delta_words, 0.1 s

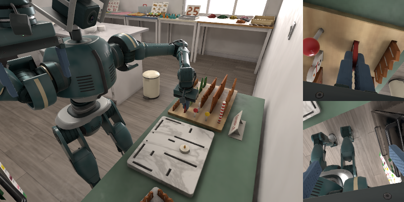R -259 180 363, 0 100 0, -64 0 -77, 110. L 172 522 732, 13 97 22, -85 0 53, 6. Base. Camera 573, -1 55 83, 100 1 0

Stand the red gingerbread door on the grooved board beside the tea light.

L up 13 near 1 close 5
